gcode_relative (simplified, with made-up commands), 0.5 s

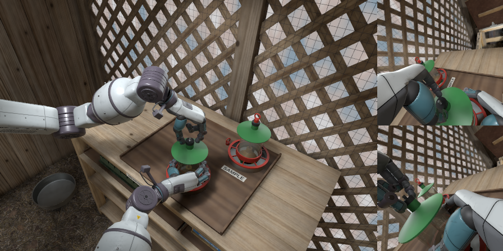R 717 239 103, 35 88 -31, 93 -37 0, 90, tips 22 5 153, 29 117 157, 7 114 154. L 724 252 222, -1 1 -100, -100 3 1, 18, tips 20 -31 154, 24 -85 155, 9 -55 92. Base. Camera 554 -372 823, 19 74 -64, 97 -24 2

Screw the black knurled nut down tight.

T1 G91 G1 X0.0 Y0.0 Z0.0 A0.0 B0.0 C0.0 S75.7
T2 G91 G1 X0.0 Y0.0 Z0.0 A0.0 B0.0 C0.0 S0.0
T2 M100 (thumb) 1.0 -8.9 -1.7
T2 M100 (index) 1.2 8.0 -0.7
